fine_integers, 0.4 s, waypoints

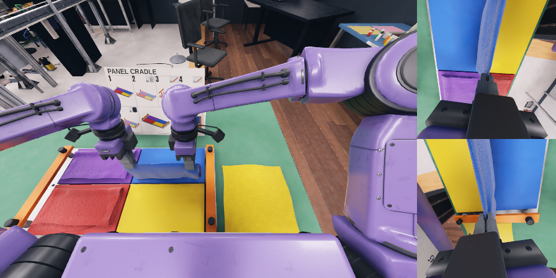R 317 60 149, -23 0 -97, 97 1 -23, 7. L 317 250 154, -23 0 -97, -97 -1 23, 4. Base. Head 0 54. Camera 123 0 559, 58 0 -81, 0 -100 0
31721,6005,14880,-20833,-21132,2474,712,31678,24955,15359,21098,-20891,-2468,433,0,0,0,16,9485

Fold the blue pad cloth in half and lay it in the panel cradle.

33678,6014,13006,-20280,-20510,3478,707,33696,24971,13572,20476,-20262,-3511,0,3,0,-2,23,9483
